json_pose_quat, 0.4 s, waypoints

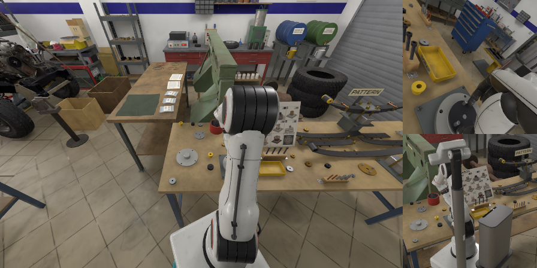R 363 -262 59, 0 0 -100, -100 -8 0, 34, tips 21 28 177, 21 103 179, 9 64 90, -14 61 80, -31 59 73. Base. Camera 16 121 720, 66 -31 -69, -42 -91 0
{"arm": {"position": [0.363, -0.262, 0.059], "rotation": [0.000, 0.736, -0.677, 0.000], "gripper": 0.034, "thumb": [0.021, 0.028, 0.177], "index": [0.021, 0.103, 0.179], "middle": [0.009, 0.064, 0.090], "ring": [-0.014, 0.061, 0.080], "little": [-0.031, 0.059, 0.073]}, "base": [0.000, 0.000, 0.000]}

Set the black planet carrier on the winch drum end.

{"arm": {"position": [0.363, -0.262, 0.057], "rotation": [-0.002, 0.736, -0.677, 0.002], "gripper": 0.052, "thumb": [0.022, 0.015, 0.176], "index": [0.022, 0.118, 0.178], "middle": [0.009, 0.062, 0.106], "ring": [-0.014, 0.058, 0.093], "little": [-0.030, 0.056, 0.083]}}
